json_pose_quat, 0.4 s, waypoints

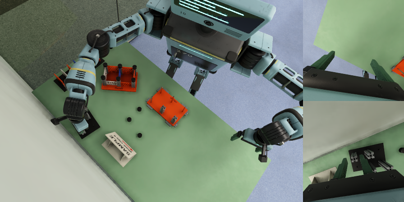R 699 -352 102, 18 -10 -98, -46 -89 1, 38. L 439 385 152, 0 0 -100, 0 -100 0, 110. Base. Camera 815 1 1028, -39 -10 -91, -42 90 8
{"right": {"position": [0.699, -0.352, 0.102], "rotation": [0.029, 0.966, -0.237, 0.100], "gripper": 0.038}, "left": {"position": [0.439, 0.385, 0.152], "rotation": [0.001, 1.000, 0.000, 0.000], "gripper": 0.110}, "base": [0.000, 0.000, 0.000]}

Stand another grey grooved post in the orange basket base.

{"right": {"position": [0.697, -0.352, 0.062], "rotation": [0.029, 0.967, -0.233, 0.100]}}
